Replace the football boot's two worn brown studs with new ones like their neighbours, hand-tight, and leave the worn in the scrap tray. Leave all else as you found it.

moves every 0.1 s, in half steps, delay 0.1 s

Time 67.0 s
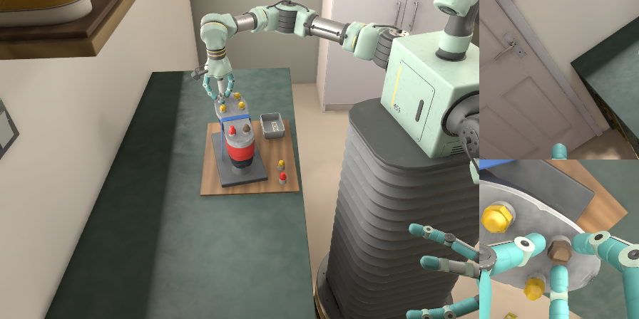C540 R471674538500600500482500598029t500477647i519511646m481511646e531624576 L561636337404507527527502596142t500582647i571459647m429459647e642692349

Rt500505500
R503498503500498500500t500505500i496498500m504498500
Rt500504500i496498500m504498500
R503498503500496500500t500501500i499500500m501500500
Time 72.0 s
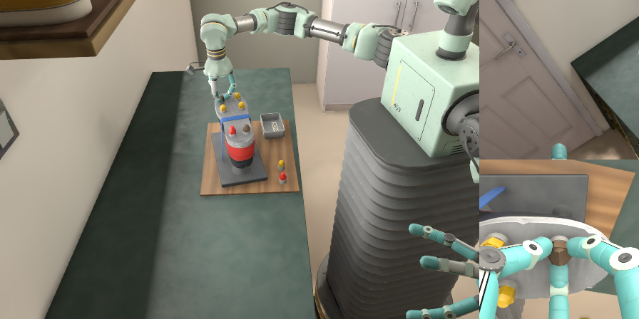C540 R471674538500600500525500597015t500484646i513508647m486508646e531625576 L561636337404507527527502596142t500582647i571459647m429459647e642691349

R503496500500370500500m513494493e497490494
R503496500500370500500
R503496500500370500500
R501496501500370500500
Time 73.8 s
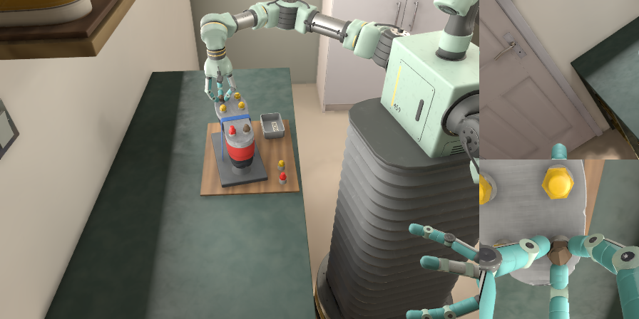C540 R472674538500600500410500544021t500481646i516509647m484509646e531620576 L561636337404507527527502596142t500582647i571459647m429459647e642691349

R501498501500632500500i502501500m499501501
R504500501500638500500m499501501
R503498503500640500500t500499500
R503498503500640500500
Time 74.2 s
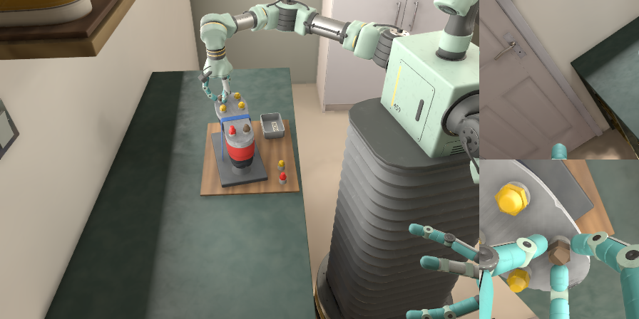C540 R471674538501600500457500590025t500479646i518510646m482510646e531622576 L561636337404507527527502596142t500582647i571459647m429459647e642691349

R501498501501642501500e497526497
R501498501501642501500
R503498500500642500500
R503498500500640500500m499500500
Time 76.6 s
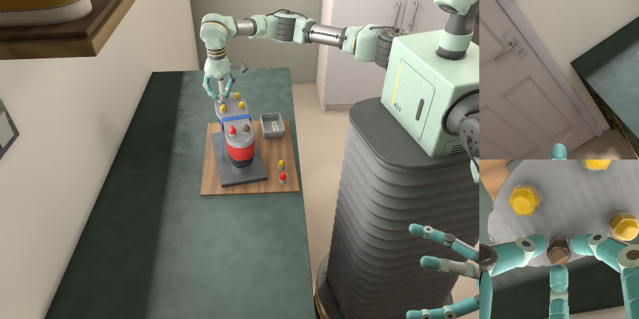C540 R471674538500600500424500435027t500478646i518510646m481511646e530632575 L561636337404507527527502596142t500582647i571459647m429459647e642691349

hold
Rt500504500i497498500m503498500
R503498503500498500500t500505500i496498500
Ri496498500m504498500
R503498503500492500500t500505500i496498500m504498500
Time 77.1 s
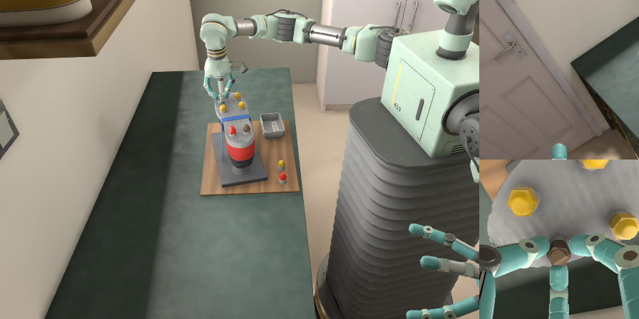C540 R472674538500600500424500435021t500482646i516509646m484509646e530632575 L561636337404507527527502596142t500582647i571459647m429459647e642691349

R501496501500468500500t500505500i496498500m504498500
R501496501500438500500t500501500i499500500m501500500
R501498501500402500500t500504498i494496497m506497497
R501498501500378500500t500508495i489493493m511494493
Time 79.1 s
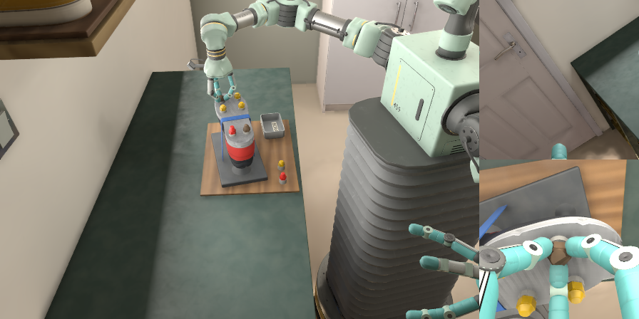C540 R471674538500600500554500584015t500485646i513507646m486507646e531617576 L561636337404507527527502596142t500582647i571459647m429459647e642691349

R503496503500350500500
R503496503500352500500
R501496501500352500500
R503496503500352500500
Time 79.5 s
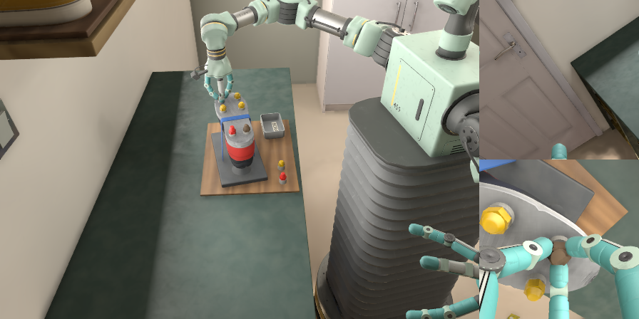C540 R471674538500600500474500597015t500485646i514507646m486507646e532615575 L561636337404507527527502596142t500582647i571459647m429459647e642691349

R501496501500350500500
R503496503500358500500
R503496503500398500500
R503496503500442500500
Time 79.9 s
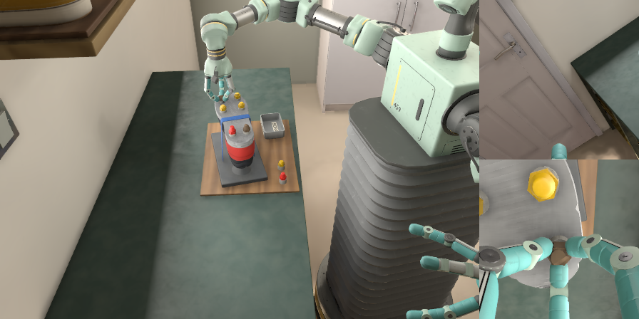C540 R471674538500600500412500548015t500485646i514507646m487508646e532613575 L561636337404507527527502596142t500582647i571459647m429459647e642691349

hold
hold
hold
hold
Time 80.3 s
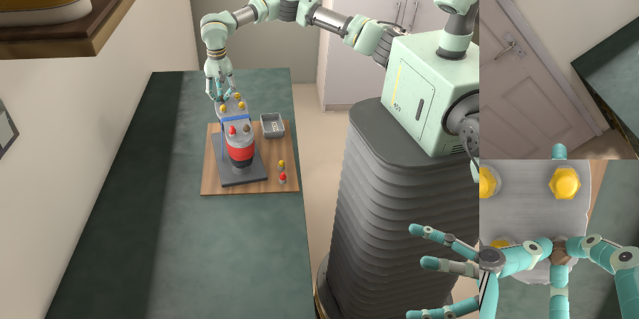C540 R471674538500600500406500533015t500485646i514507646m487508646e532612575 L561636337404507527527502596142t500582647i571459647m429459647e642691349

R501496501500502500500t500505498i493496497m506497497
R501496501500506500500t500501500i499500500m501500500
R501496501500518500500t500499500i501501500m499501500
R503496503500534500500t500497500i502501500m498501500
R501498501500568500500t500497499i503502499m497501499
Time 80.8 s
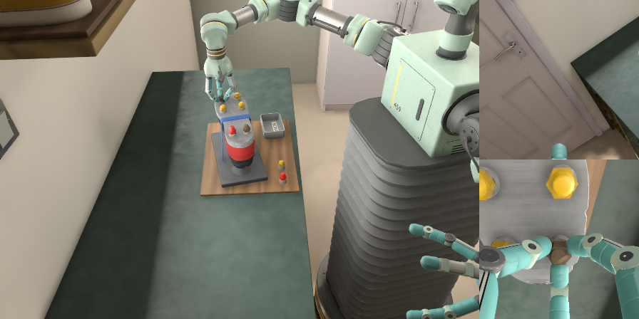C540 R471674538500600500407500538018t500483647i515508647m485509646e532612575 L561636337404507527527502596142t500582647i571459647m429459647e642691349

R501498501500600500500
R503498500500626500500t500498500
R504498501500636500500m499501501
R504498501500640500500i501501501m499501501
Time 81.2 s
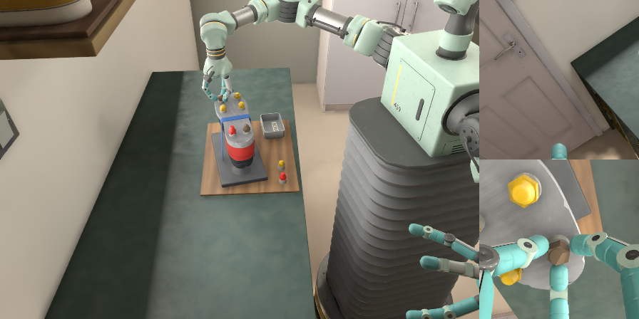C540 R471674538500600500440500580023t500480646i518510646m483509645e532613575 L561636337404507527527502596142t500582647i571459647m429459647e642691349

R504498501499640501500t500499500
R501498501500640500500
R501498501500640500500
R501498501500642500500
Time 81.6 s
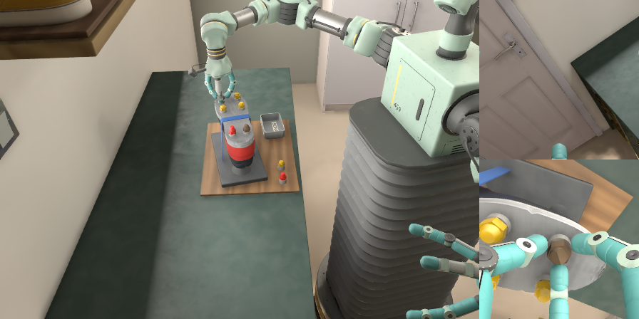C540 R472674538500600500514500599026t500479646i519510647m482510646e532615575 L561636337404507527527502596142t500582647i571459647m429459647e642691349

R503498500501642501500
R503496500500642500500
R501498501500640500500
R503498503500640500500e494524497
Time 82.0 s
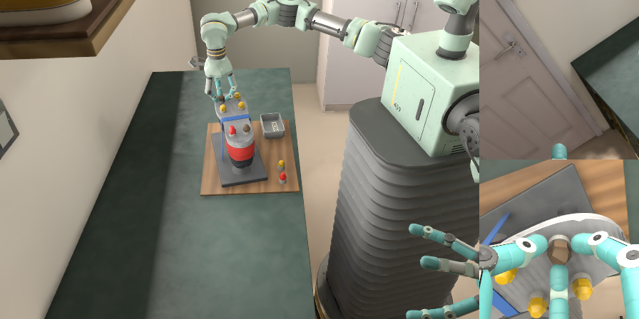C540 R471674538500600500580500560026t500479646i519510647m482510646e531617576 L561636337404507527527502596142t500582647i571459647m429459647e642691349

R503498503500640500500
R503498503500640500500
R501498501500642500500
R501498501500642500500
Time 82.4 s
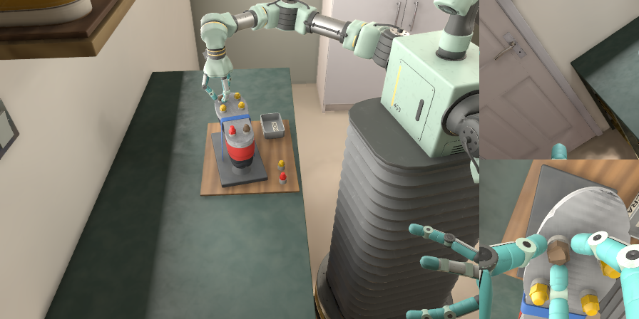C540 R471674538500600500599500487026t500479646i519510647m482510646e531621576 L561636337404507527527502596142t500582647i571459647m429459647e642691349

R503498500500642500500
R503498500500640500500
R503498500500640500500
R501498501500640500500
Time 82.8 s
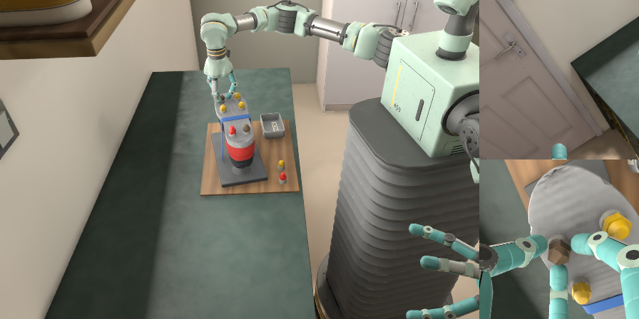C540 R471674538500600500560500420026t500479646i519510647m482510646e531624576 L561636337404507527527502596142t500582647i571459647m429459647e642691349

R501498501500640500500
R501498501500640500500
R501498501500640500500
R504498501500642500500
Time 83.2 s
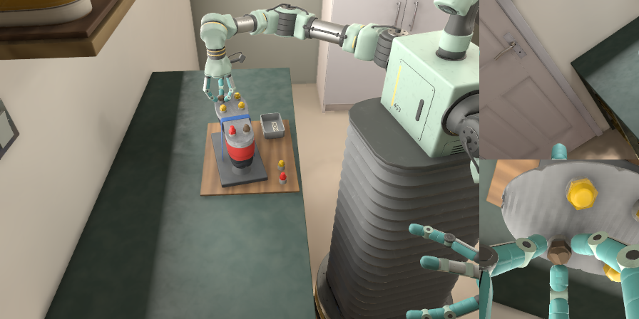C540 R471674538500600500487500401026t500479646i519510647m482510646e530627576 L561636337404507527527502596142t500582647i571459647m429459647e642691349

R504498501500634500500
R504498501500598500500
R501498501
hold
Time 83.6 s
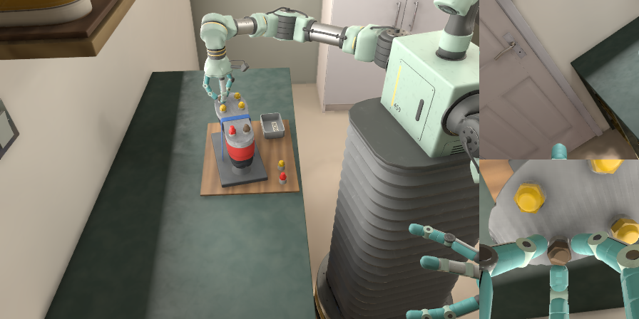C540 R472674538500600500428500431026t500479646i519510647m482510646e530630575 L561636337404507527527502596142t500582647i571459647m429459647e642691349

R501498501500506500500
hold
hold
hold
Rt500504500i495498500m504498500
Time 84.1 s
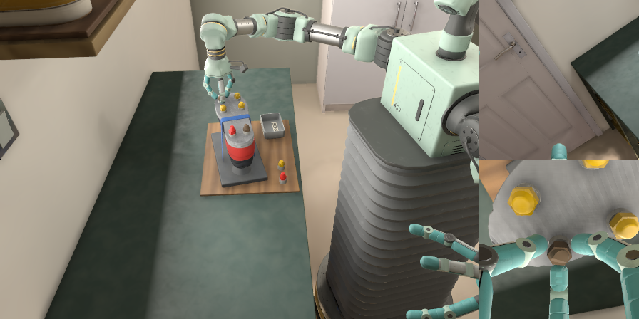C540 R471674538500600500424500435026t500479646i519510647m482510646e530630575 L561636337404507527527502596142t500582647i571459647m429459647e642691349

R501496501500498500500
R501496501500496500500t500504500i495497500
R501498501500492500500t500504500i495497499m504498500
R503498500500468500500t500504500i499499499m504498500
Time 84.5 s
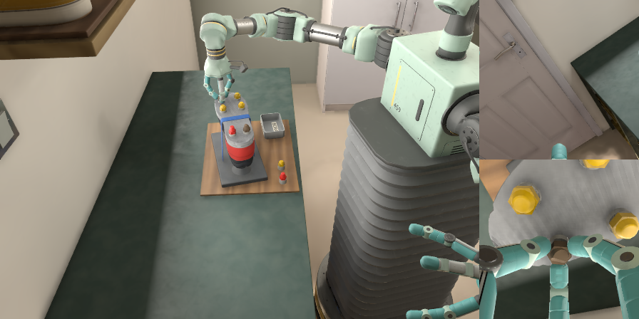C540 R471674538500600500425500434018t500483646i515509647m485509646e530630575 L561636337404507527527502596142t500582647i571459647m429459647e642691349

R501498501499438501500t500502499i496498498m503498499
R503498503499402501500t500506497i491494495m508496495
R501498501500376500500t500507496i488493494m510495494
R501498501500362500500i489493494
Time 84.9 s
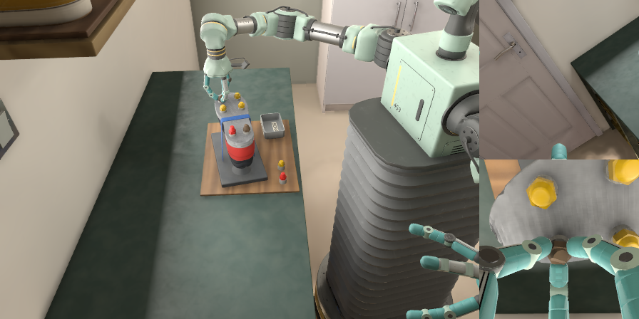C540 R471674538500600500453500412016t500484646i514508647m486508646e530629575 L561636337404507527527502596142t500582647i571459647m429459647e642691349

R501496501500354500500t500507496
R503496503500352500500t500508496i488493494m511494494
R503496503500352500500t500510495i487492492m513493493
R503496503500352500500i486491492
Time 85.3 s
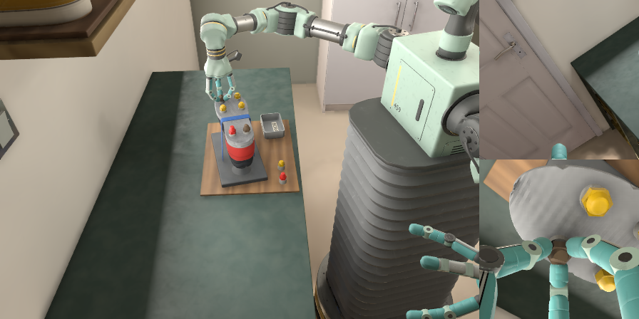C540 R471674538500600500531500405015t500484646i513508646m487508646e530625576 L561636337404507527527502596142t500582647i571459647m429459647e642691349

R501496501500352500500
R501496501499350501500
R501496501499350501500
R501496501499350501500
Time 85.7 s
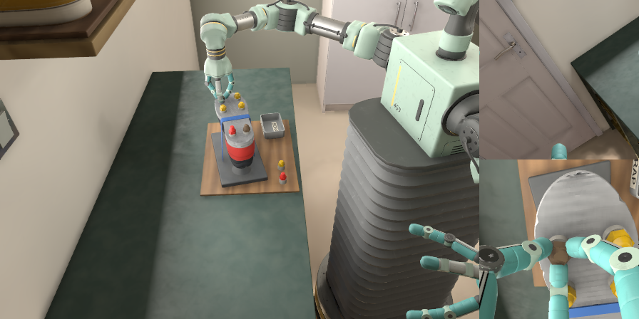C540 R471674538500600500591500458015t500485646i513508646m487508646e531622576 L561636337404507527527502596142t500582647i571459647m429459647e642691349

R501496501500352500500
R501496501500352500500
R501496501500352500500
R501496501500350500500
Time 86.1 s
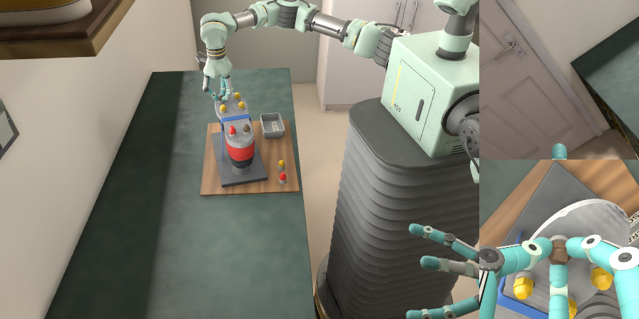C540 R471674538500600500592500538015t500485646i513508646m486507646e531619576 L561636337404507527527502596142t500582647i571459647m429459647e642691349

R503496500500350500500
R503496500500350500500
R503496500499350501500
R503496500499350501500
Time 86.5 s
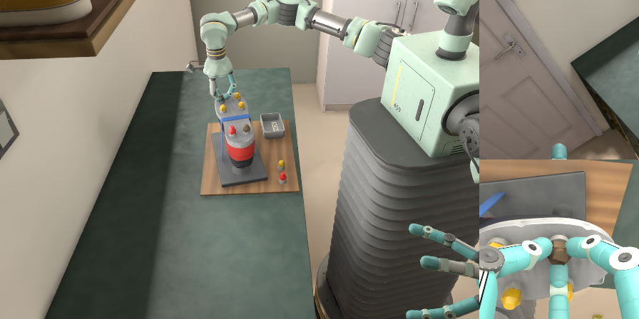C540 R471674538500600500534500594015t500484646i513508646m486507646e531616575 L561636337404507527527502596142t500582647i571459647m429459647e642691349

R503496503500350500500
R503496503500352500500
R501496501500352500500
R503496500500352500500
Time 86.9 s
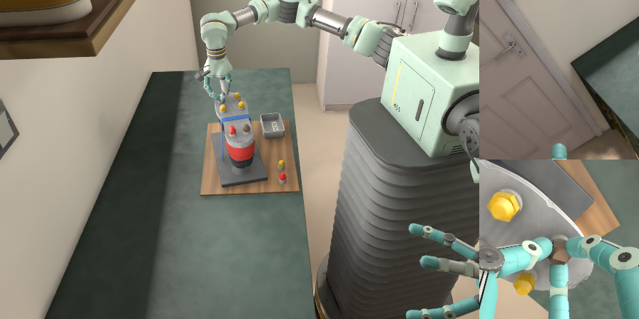C540 R471674538500600500453500588015t500484646i513508646m487507646e532614575 L561636337404507527527502596142t500582647i571459647m429459647e642691349

R504496501500358500500
R504496501500396500500
Ri487492493m514493492
R501496501500478500500t500508496i489493494m512495493
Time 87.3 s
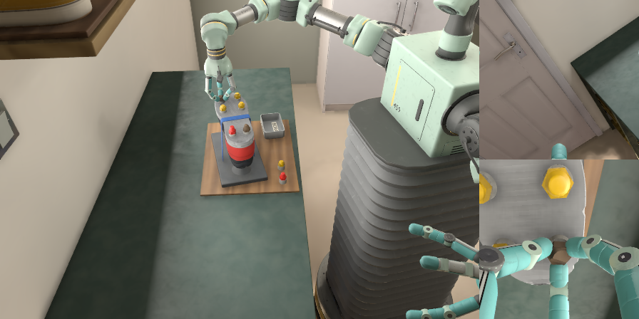C540 R471674538500600500407500536015t500484646i513508646m487507646e532612575 L561636337404507527527502596142t500582647i571459647m429459647e642691349

Rt500506497i491494495m510496495
hold
hold
R504496501500502500500t500504499i495497498m505498498
R504496501500506500500t500501500i499500500m501500500
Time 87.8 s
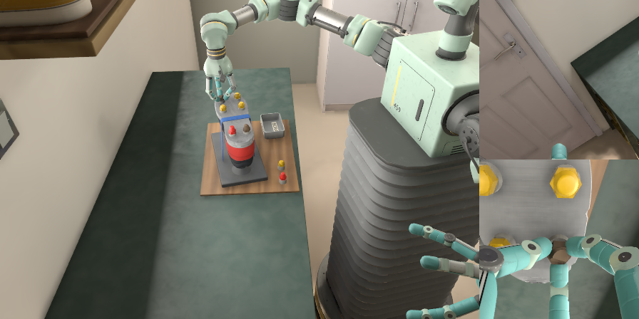C540 R471674538500600500405500531015t500484646i514507646m487508646e532612575 L561636337404507527527502596142t500582647i571459647m429459647e642691349

R504496501500516500500t500499500i501501500m499501500
R501498501500534500500t500497500i502501500m498501500
R501498501500568500500t500497499i502501499m497501499
R501498501500602500500
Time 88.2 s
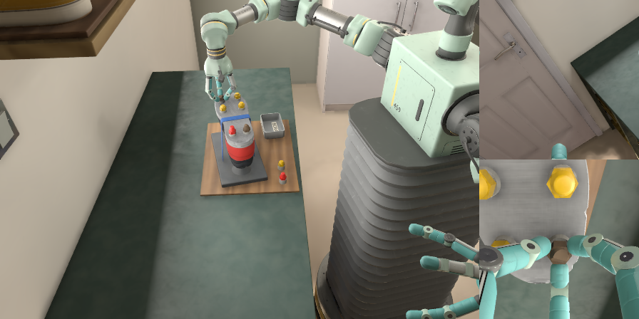C540 R471674538500600500408500538019t500482646i515509647m485509646e532612575 L561636337404507527527502596142t500582647i571459647m429459647e642691349

R501498501500626500500t500499500i503502500m498501500
R503500503500636500500t500499501m498501501
R504498501500640500500t500499501
R504498501500640500500
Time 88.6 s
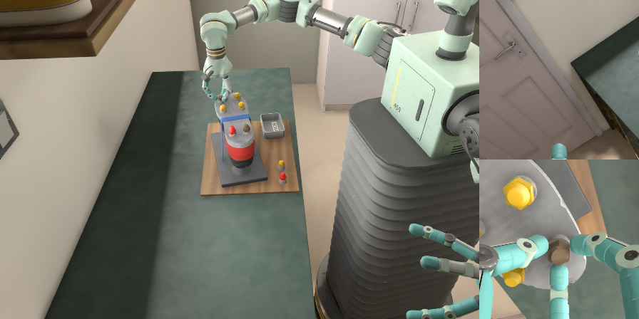C540 R471674538500600500447500585024t500480646i518510646m483510646e532613575 L561636337404507527527502596142t500582647i571459647m429459647e642691349

R503498500499640501500t500499500
R501498501500640500500
R501498501500640500500e496520499
R501498501500642500500
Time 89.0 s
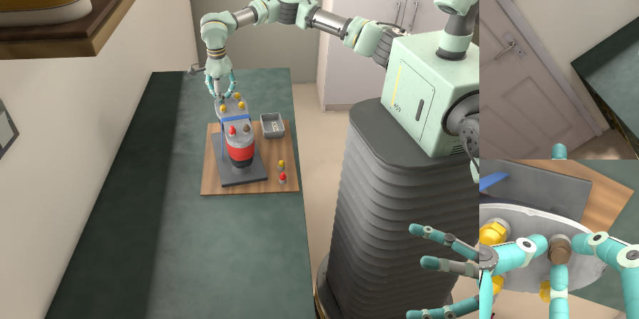C540 R471674538500600500521500598026t500479646i519511647m482510647e532615575 L561636337404507527527502596142t500582647i571459647m429459647e642691349

R503498500500642500500
R501498501500642500500
R504496501500640500500
R503498503500640500500
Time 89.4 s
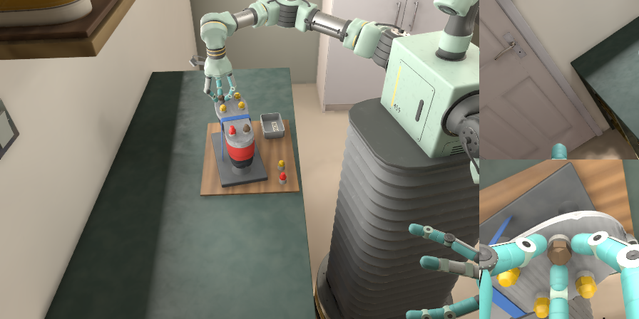C540 R471674538500600500584500554026t500479646i519511647m482510647e531618576 L561636337404507527527502596142t500582647i571459647m429459647e642691349

R503498503500640500500
R501498501500640500500
R501498501500642500500
R501498501500642500500
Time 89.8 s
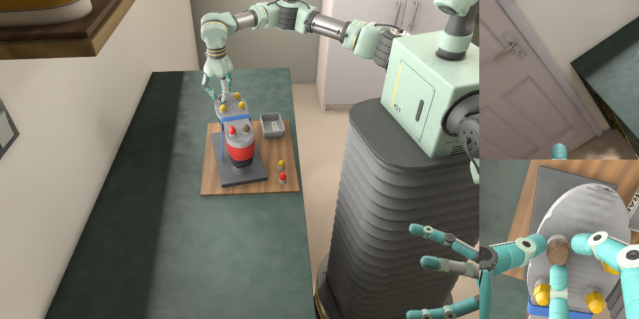C540 R471674538500600500599500488026t500479646i519511647m482510647e531621576 L561636337404507527527502596142t500582647i571459647m429459647e642691349

R501498501500642500500
R503498500500640500500
R504498501500640500500
R503498500500640500500
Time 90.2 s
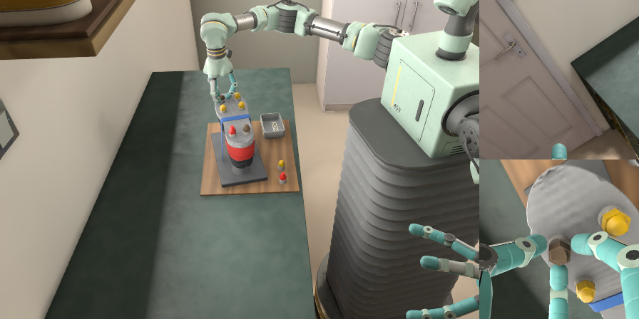C540 R471674538500600500554500416026t500479646i519511647m482510647e531624576 L561636337404507527527502596142t500582647i571459647m429459647e642691349

R503498503500640500500
R501498501500640500500e490528490
R501498501500640500500
R501498501500634500500
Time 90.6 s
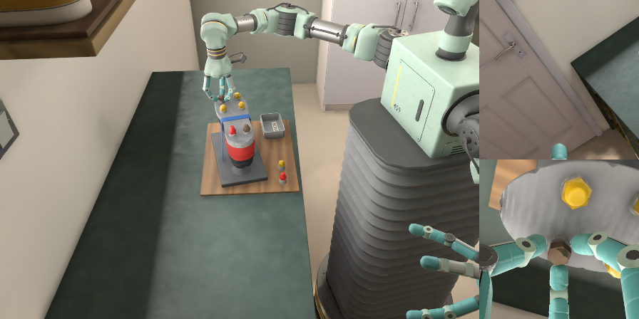C540 R471674538500600500479500402026t500479646i519511647m482510647e530627576 L561636337404507527527502596142t500582647i571459647m429459647e642691349

R501498501500598500500
R501498501500556500500
hold
hold
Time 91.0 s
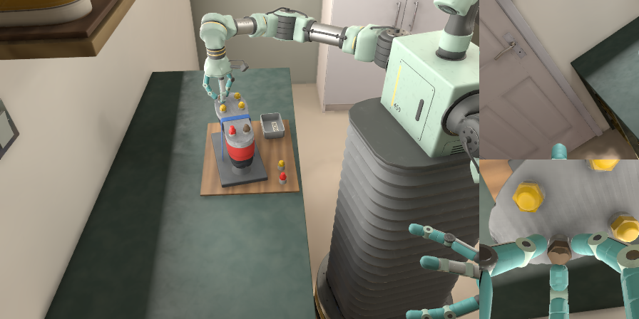C540 R471674538500600500427500432026t500479646i519511647m482510647e530630575 L561636337404507527527502596142t500582647i571459647m429459647e642691349

hold
hold
R503498500500498500500t500504500i495498500m504498500
hold
R503496500500496500500t500504500i495497500m505498500
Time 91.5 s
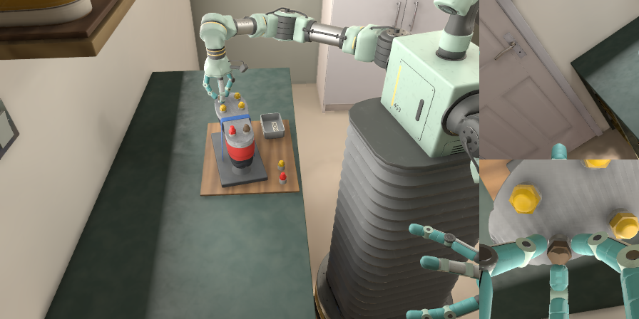C540 R471674538500600500425500433025t500479646i518510647m482510647e530630575 L561636337404507527527502596142t500582647i571459647m429459647e642691349

R503496503500492500500t500505500i495497500m505497500
R503496503500468500500i498498500m501500500
R503498503500438500500t500502499i496497498m504498498
R501498501499404501500t500506496i490494494m510494494
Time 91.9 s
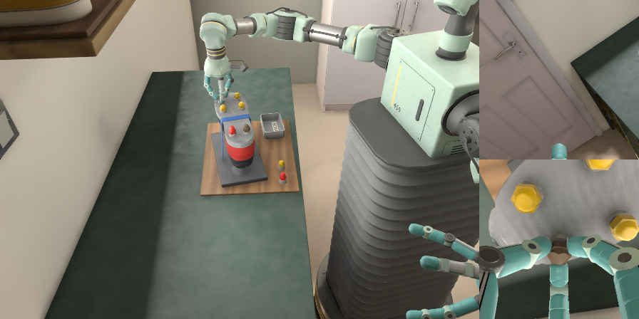C540 R471674538500600500429500429017t500484647i514509648m486508648e530630575 L561636337404507527527502596142t500582647i571459647m429459647e642691349

R501498501500378500500t500509495i487492492m514492492
R501498501500362500500t500507497i490493494m511494494
R503496503500354500500t500507497i490494494
R503496503500352500500t500508496i488493493m512494493
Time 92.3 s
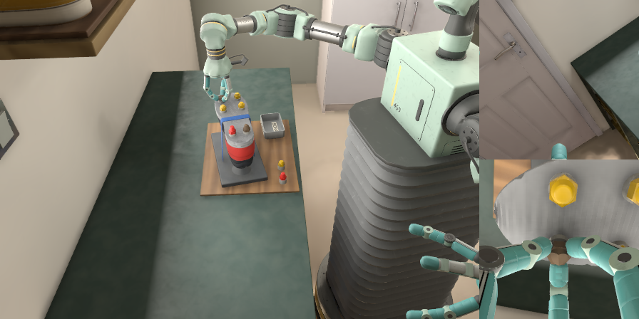C540 R471674538500600500482500402015t500484646i513508647m487507646e530627575 L561636337404507527527502596142t500582647i571459647m429459647e642691349

R503496503500352500500t500510495i487492492m514493492
R503496503500352500500i486492492
R503496503500352500500
R501496501500352500500m514492492
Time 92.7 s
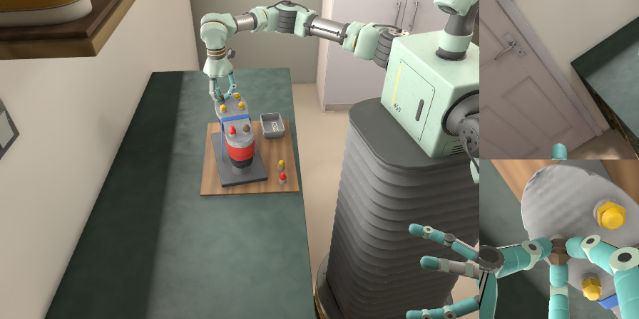C540 R471674538500600500560500420015t500484646i513508646m487508646e531623576 L561636337404507527527502596142t500582647i571459647m429459647e642691349

R501496501500352500500
R501496501500352500500
R503496503500352500500
R501498501500352500500
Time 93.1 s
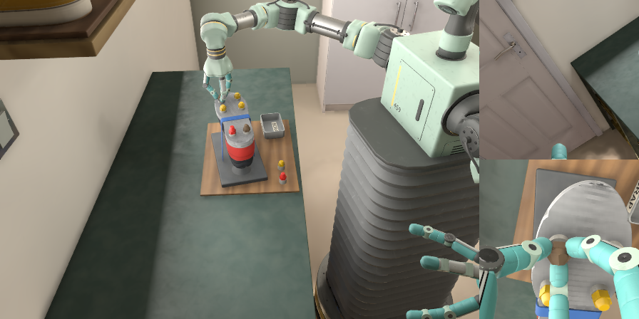C540 R471674538500600500599500489014t500484646i513508646m487507646e531620576 L561636337404507527527502596142t500582647i571459647m429459647e642691349

R501498501500352500500
R501498501500352500500
R503498500499352499500
R503498500500352500500
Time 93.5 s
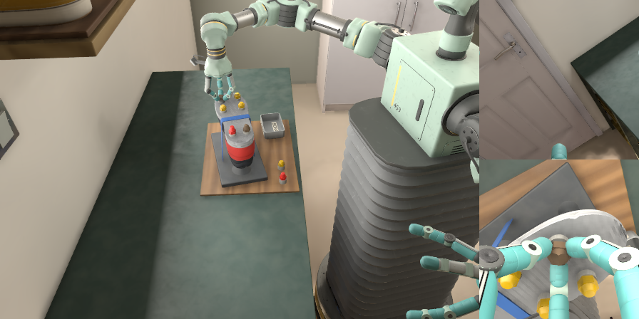C540 R471674538500600500576500565014t500484646i513508646m487508646e531617576 L561636337404507527527502596142t500582647i571459647m429459647e642691349

R501498501500352500500
R501496501500350500500
R503496503500350500500
R504496501500352500500
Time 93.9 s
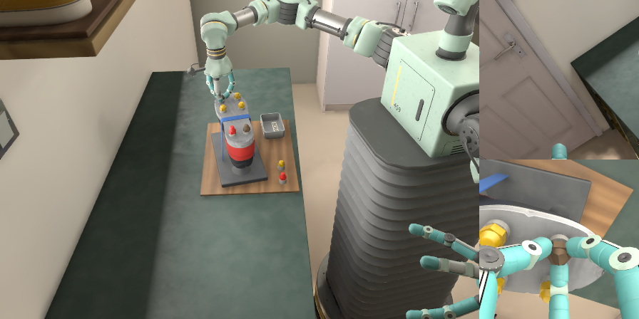C540 R471674538500600500503500600014t500484646i513508646m487507646e532615575 L561636337404507527527502596142t500582647i571459647m429459647e642691349

R504498501500352500500
R503498500500352500500
R501498501500358500500
R501498501500398500500
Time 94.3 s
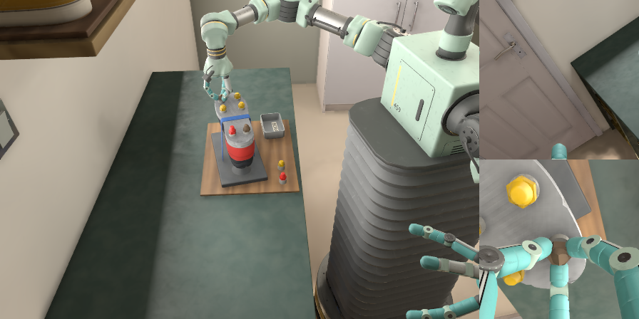C540 R471674538500600500429500570014t500484646i513508646m487508646e532613575 L561636337404507527527502596142t500582647i571459647m429459647e642691349

R503498503500442500500
hold
hold
hold
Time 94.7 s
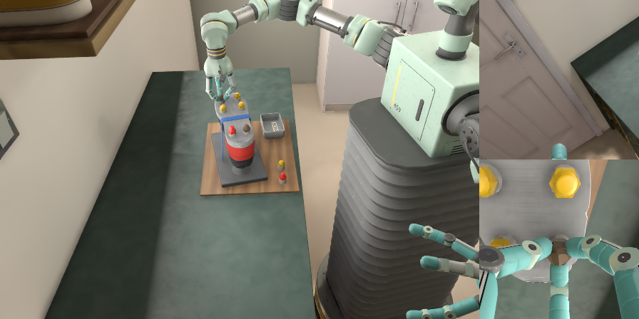C540 R471674538500600500405500532014t500484646i513508646m487508646e532612575 L561636337404507527527502596142t500582647i571459647m429459647e642691349

hold
R501496501500502500500t500505498i493496497m507496497
R501496501500506500500t500501500i499500500m501500500
R503496500500518500500t500498500i501501500m499501500
R503498500500534500500t500497500i502501500m498501500
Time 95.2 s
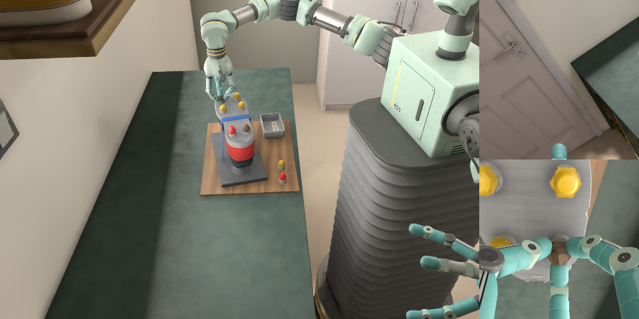C540 R471674538500600500405500532016t500484646i514508647m486508647e532611575 L561636337404507527527502596142t500582647i571459647m429459647e642691349

R503498500500568500500t500496499i503501499m497501499
R501498501500600500500
R503498503500626500500t500499500i502501500m498501500
R503498503500636500500i502501500m498501500
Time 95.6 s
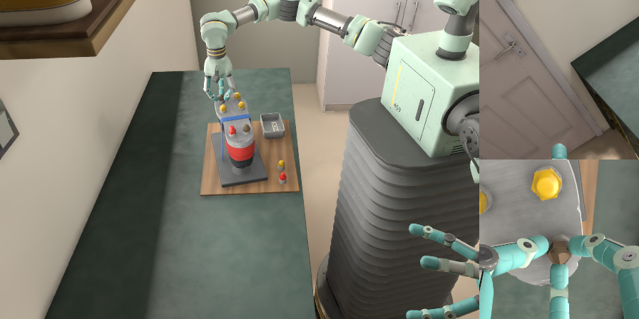C540 R471673538500600500420500559022t500480646i516509646m484509646e532612574 L561636337404507527527502596142t500582647i571459647m429459647e642691349

R503498503499640501500t500500501
R501498501499640501500m499501500
R501498501499640501500t500499500
R503498500500640500500t500499500
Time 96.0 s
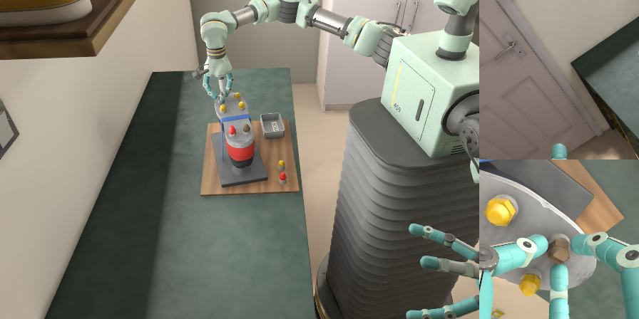C540 R471673538500600500483500599025t500479646i518510646m482510646e532614575 L561636337404507527527502596142t500582647i571459647m429459647e642691349

R503498500500642500500
R503498500500642500500
R503498503500642500500
R503498503500640500500
